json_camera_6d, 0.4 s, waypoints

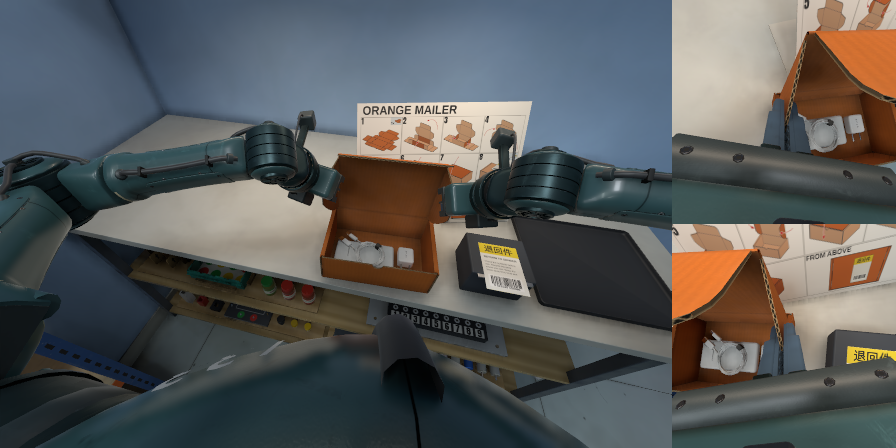R 221 -35 487, -4 4 100, 100 -5 4, 2. L -18 -72 519, 31 9 95, 88 36 -32, 2. Base. Camera 508, 0 -67 -74
{"right": {"position": [0.221, -0.035, 0.487], "rotation": [-0.057, -0.998, 0.041, 0.998, -0.055, 0.045], "gripper": 0.002}, "left": {"position": [-0.018, -0.072, 0.519], "rotation": [0.366, -0.930, -0.034, 0.877, 0.357, -0.321], "gripper": 0.002}, "base": [0.000, 0.000, 0.000]}

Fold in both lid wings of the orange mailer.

{"right": {"position": [0.200, -0.020, 0.490], "rotation": [0.186, -0.975, -0.122, 0.958, 0.207, -0.199], "gripper": 0.000}, "left": {"position": [-0.001, -0.051, 0.514], "rotation": [0.091, -0.989, -0.118, 0.989, 0.104, -0.109], "gripper": 0.000}, "base": [0.000, 0.000, 0.000]}
